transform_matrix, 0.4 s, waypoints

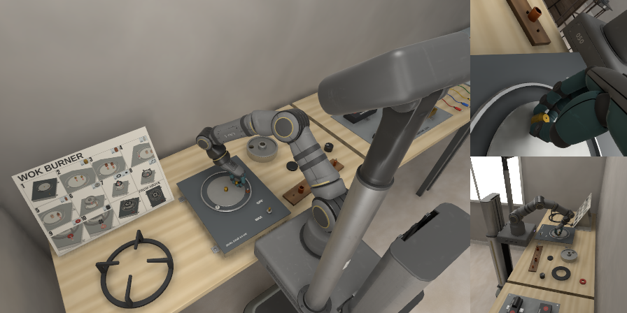R 421 87 63, 0 0 -100, -88 -47 0, 6, tips 12 29 104, 20 47 105, 4 47 104. Base. Camera -193 494 938, 59 -39 -71, -55 -83 -1
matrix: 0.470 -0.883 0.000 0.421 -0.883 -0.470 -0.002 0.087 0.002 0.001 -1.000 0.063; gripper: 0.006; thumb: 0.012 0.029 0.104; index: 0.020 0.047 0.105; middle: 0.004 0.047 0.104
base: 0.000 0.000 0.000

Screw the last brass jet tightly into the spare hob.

matrix: 0.021 -1.000 -0.006 0.421 -1.000 -0.021 -0.004 0.087 0.004 0.006 -1.000 0.064; gripper: 0.000; thumb: 0.014 0.046 0.098; index: 0.018 0.041 0.102; middle: 0.005 0.044 0.103
base: 0.001 0.000 -0.001
